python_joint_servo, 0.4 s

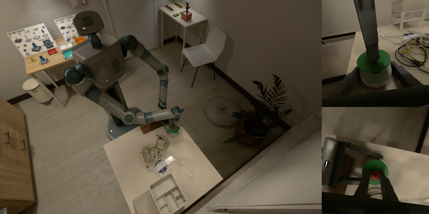R joints 56 -8 -66 52 46 -89 158, 649 104 82, 0 0 -100, 97 -25 0, 29. L joints 25 33 -68 90 -32 -29 -100, 646 105 20, 81 -39 -44, -43 -90 0, 99. Torso joints 824. Base. Camera 956 -408 1290, -37 42 -83, 77 64 -2
right.servo_j([0.970, -0.136, -1.150, 0.913, 0.806, -1.549, 2.754])
right.gripper.move(0.029)
left.servo_j([0.428, 0.578, -1.191, 1.574, -0.556, -0.498, -1.749])
left.gripper.move(0.099)
torso.move(0.824)
base.move(0.000, 0.000, 0.000)

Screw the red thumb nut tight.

right.servo_j([0.970, -0.135, -1.148, 0.916, 0.805, -1.554, 2.766])
right.gripper.move(0.039)
left.servo_j([0.429, 0.578, -1.192, 1.574, -0.552, -0.501, -1.750])
left.gripper.move(0.089)
